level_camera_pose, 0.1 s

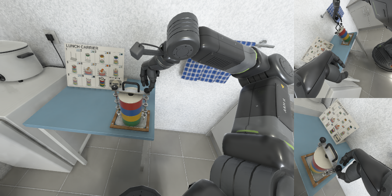R 22 236 340, 0 100 0, -45 0 90, 25, tips 15 26 124, 23 66 126, 7 66 126, -10 40 66, -22 39 59. L -457 180 17, 1 100 0, -70 1 -72, 5, tips 15 -32 124, 15 -62 126, 6 -43 74, -10 -40 66, -22 -39 59. Base. Head -31 35. Camera 1282, 5 67 74, 100 -8 0
R505559335500600500455500590025t500500500i500500500m500500500r500500500l500500500 L386545254501600500430501428005t500500500i500500500m500500500r500500500l500500500 B500500500 E500500

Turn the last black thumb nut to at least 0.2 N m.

R505560335500600500449500586016t500504500i500496500m500494499 L386545254501600500430501428006r500500501l500501500
